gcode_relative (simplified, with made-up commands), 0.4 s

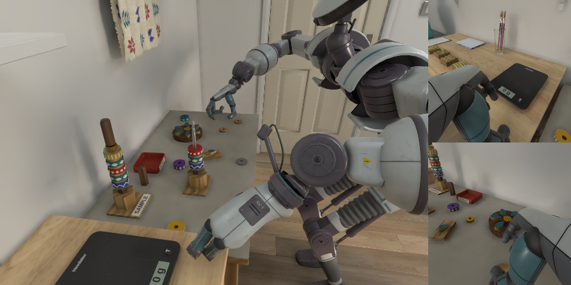R 545 -233 72, -5 44 -89, 99 11 0, 34, tips 23 21 139, 23 96 140, 9 55 92. L 544 556 184, 37 -33 -87, -66 -75 1, 36, tips 23 -19 141, 23 -97 143, 8 -54 93. Camera 516 908 605, 5 -86 -50, -100 -5 -2

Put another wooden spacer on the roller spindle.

T1 G91 G1 X-4.3 Y-17.5 Z-28.3 A0.2 B-0.1 C-0.4 S34.3
T2 G91 G1 X-0.2 Y0.1 Z0.0 A0.0 B0.0 C0.0 S36.1
